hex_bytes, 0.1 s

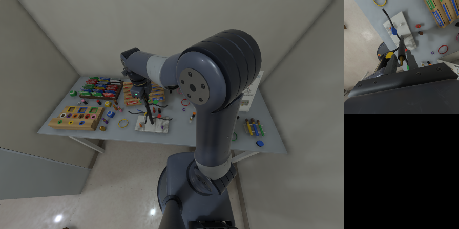R -139 466 386, 0 100 0, 28 0 96, 29. Base. Camera 742, 0 84 54, 100 0 0

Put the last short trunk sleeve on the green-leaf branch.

800800800800800800B3B800800800
